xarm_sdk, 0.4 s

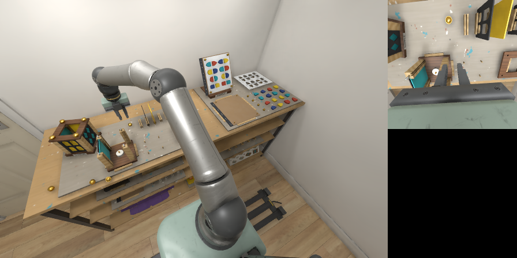R 648 209 197, 0 1 -100, 0 -100 -1, 22. Base. Camera 2 116 728, 58 -29 -76, -44 -90 0
arm.set_servo_cartesian([648.1, 208.9, 196.6, -179.6, 0.2, -0.2])
arm.set_gripper_position(171)
base.move(0.0, 0.0, 0.0)

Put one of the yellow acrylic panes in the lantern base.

arm.set_servo_cartesian([708.1, 111.1, 190.3, -179.6, 0.2, 0.3])
base.move(0.0, 0.2, 0.0)
